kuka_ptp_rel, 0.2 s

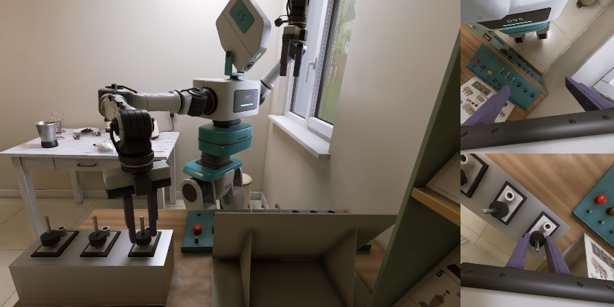R joints 70 100 -72 80 94 -88 1, 297 -667 170, 0 0 -100, 35 94 0, 35. L joints 144 13 -88 73 -40 115 -107, 320 40 546, 0 0 -100, 0 100 0, 128. Torso joints 393. Base. Camera 720 -933 539, -54 78 -33, 81 59 5

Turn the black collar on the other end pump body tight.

R: PTP_REL {A1 -1.09, A2 0.01, A3 0.81, A4 -0.01, A5 0.15, A6 0.20, A7 23.36}
R: GRIP(25.2)
